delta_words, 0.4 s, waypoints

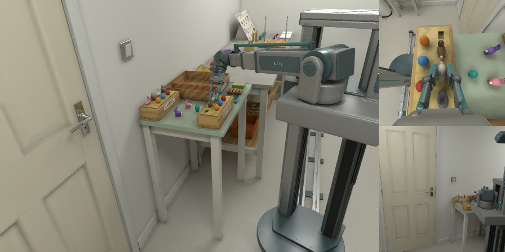R 87 583 1329, -28 71 -65, -92 0 39, 22. Base. Camera 680, -4 49 87, 100 7 0

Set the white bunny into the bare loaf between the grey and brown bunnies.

R down 10 tipaway 0 close 22 B500500500
